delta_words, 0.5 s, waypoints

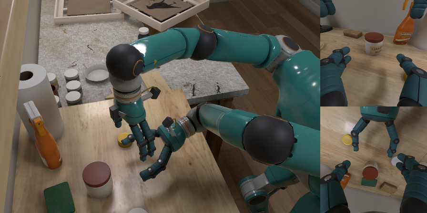R -66 582 472, 0 100 0, 63 0 -78, 109, tips 0 -64 145, 12 62 147, -12 62 146. L -60 671 477, -85 24 -46, -48 0 88, 108, tips 0 63 145, 12 -62 147, -12 -62 147. Camera 743, 1 70 71, 100 -1 0

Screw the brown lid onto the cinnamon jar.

done
